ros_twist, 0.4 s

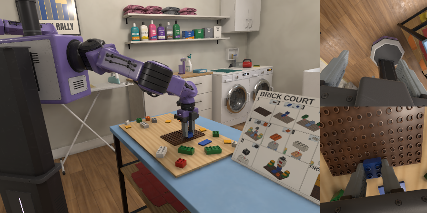R 277 -563 47, 0 0 -100, 73 -69 0, 31. L 479 292 387, 0 0 -100, 0 -100 0, 94. Camera -642 -679 444, 93 25 -27, 24 -97 -6

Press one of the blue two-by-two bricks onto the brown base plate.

right_twist: {linear: {x: 0.001, y: 0.001, z: -0.011}, angular: {x: 0.00, y: 0.00, z: -0.02}}
right_gripper: {position: 0.021}
left_twist: {linear: {x: 0.000, y: 0.000, z: 0.000}, angular: {x: 0.00, y: 0.00, z: 0.00}}
left_gripper: {position: 0.094}
